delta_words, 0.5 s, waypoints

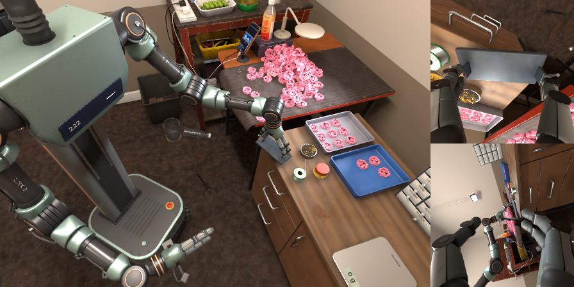R -33 805 264, 83 7 55, -18 97 15, 70, tips 0 -46 146, 12 41 146, -12 42 147. L 252 871 680, 19 98 9, -61 5 79, 126, tips 0 76 145, 12 -73 146, -12 -73 146. Camera 1605, 0 79 62, 100 1 0

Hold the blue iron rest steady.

R right 69 down 13 away 30 tipaway 1 close 32t500517500i500485500m500485500 L left 42 up 30 near 101 tipaway 0 close 10t500470507i500523505m500523506
